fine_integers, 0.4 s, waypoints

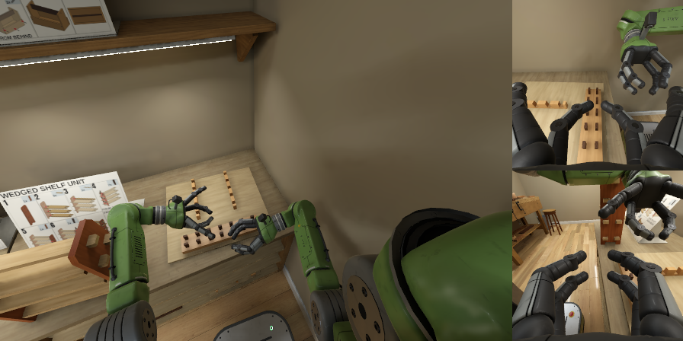R 381 -38 985, 0 97 -26, 100 0 0, 30, tips 18 -23 146, 18 23 146, -18 23 146, -18 -23 146. L 495 24 1023, 0 -92 -40, -100 0 0, 126, tips 18 102 129, 18 -101 130, -18 -13 147, -18 13 147. Base. Head -18 48. Camera 107 -24 1645, 64 -21 -74, -31 -95 0
38107,-3762,98523,-14002,-13976,-10719,2985,1836,-2318,14607,1842,2267,14636,-1842,2258,14597,-1842,-2303,14626,49517,2368,102334,15073,-15032,9811,12610,1840,10171,12945,1842,-10062,13012,-1842,-1326,14661,-1842,1296,14688,0,0,0,-3149,8365

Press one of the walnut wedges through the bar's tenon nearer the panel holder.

38087,-3786,98523,-13992,-13971,-10719,2958,1835,-2375,14597,1842,2241,14631,-1842,2230,14590,-1842,-2391,14602,49351,2460,91838,15160,-15075,9807,12610,1840,10175,12940,1842,-10099,12974,-1842,-1299,14652,-1842,1266,14677,4,7,0,-3147,8366
